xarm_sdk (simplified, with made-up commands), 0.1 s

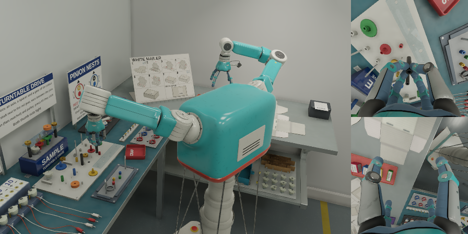R 341 -374 243, 1 1 -100, 0 100 1, 126, tips 0 -73 123, 72 0 123, 0 72 123, -72 0 123. L 457 385 91, 1 0 -100, -70 -71 -1, 6, tips 0 9 122, 10 0 122, 0 -10 122, -10 0 122. Base. Camera -704 1066 925, 62 -64 -46, -70 -71 5
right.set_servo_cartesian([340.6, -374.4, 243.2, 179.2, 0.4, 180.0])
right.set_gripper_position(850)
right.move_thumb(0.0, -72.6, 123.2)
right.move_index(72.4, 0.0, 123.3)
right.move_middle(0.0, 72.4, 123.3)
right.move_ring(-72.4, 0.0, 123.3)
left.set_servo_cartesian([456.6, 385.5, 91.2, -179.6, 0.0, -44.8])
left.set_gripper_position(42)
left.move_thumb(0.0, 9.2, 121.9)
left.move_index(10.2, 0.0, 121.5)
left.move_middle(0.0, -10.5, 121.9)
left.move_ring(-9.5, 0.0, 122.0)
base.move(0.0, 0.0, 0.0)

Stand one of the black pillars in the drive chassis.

right.set_servo_cartesian([340.3, -374.4, 243.3, 179.2, 0.4, 180.0])
left.set_servo_cartesian([413.9, 372.1, 113.8, -180.3, -0.1, -44.8])
left.set_gripper_position(0)
left.move_thumb(0.0, -5.5, 112.4)
left.move_index(-10.4, 0.0, 108.0)
left.move_middle(0.0, 11.2, 107.5)
left.move_ring(12.2, 0.0, 107.6)
base.move(0.1, 0.0, 0.0)
